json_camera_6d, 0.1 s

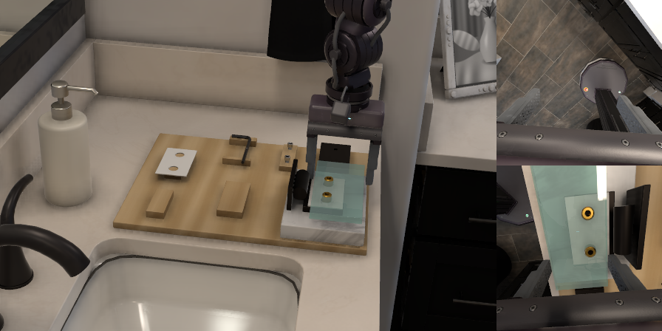R 144 11 1297, -4 87 49, -99 -11 12, 81. L 397 121 523, -3 87 49, -51 -43 74, 110. Base. Camera 697, 3 -87 -49
{"right": {"position": [0.144, 0.011, 1.297], "rotation": [-0.153, 0.478, -0.865, -0.988, -0.106, 0.116], "gripper": 0.081}, "left": {"position": [0.397, 0.121, 0.523], "rotation": [-0.861, 0.224, -0.457, -0.508, -0.434, 0.744], "gripper": 0.110}, "base": [0.000, 0.000, 0.000]}

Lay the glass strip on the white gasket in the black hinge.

{"right": {"position": [0.144, 0.011, 1.297], "rotation": [-0.153, 0.477, -0.866, -0.988, -0.104, 0.117], "gripper": 0.091}, "left": {"position": [0.397, 0.121, 0.523], "rotation": [-0.861, 0.225, -0.457, -0.508, -0.434, 0.744], "gripper": 0.110}, "base": [0.000, 0.000, 0.000]}
